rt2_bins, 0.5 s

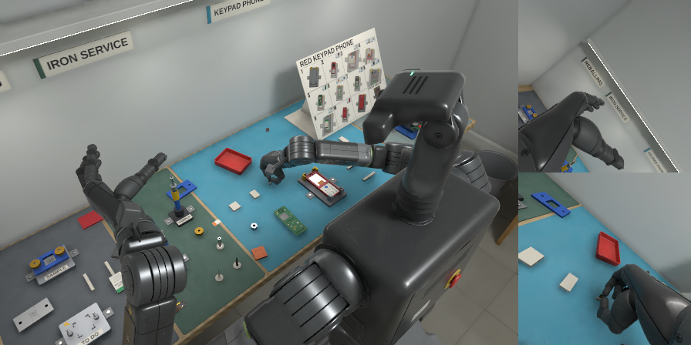R 507 -118 820, 0 0 -100, 100 3 0, 0, tips 17 37 106, 19 54 108, 6 43 69, -10 40 61, -21 39 56. L 361 340 1299, 70 -71 7, -72 -70 0, 96, tips 15 12 123, 21 -106 124, 4 -106 125, -13 -107 122, -28 -104 102. Base. Camera -148 469 1743, 54 -45 -71, -63 -78 1

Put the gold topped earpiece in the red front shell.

0 128 128 141 128 128 128 255 128 127 128 128 127 129 128 129 127 127 130 126 127 128 127 128 128 128 128 128 128 0 128 128 128 128 128 128 128 128 128 128 128 128 128 128 128 128 128 128
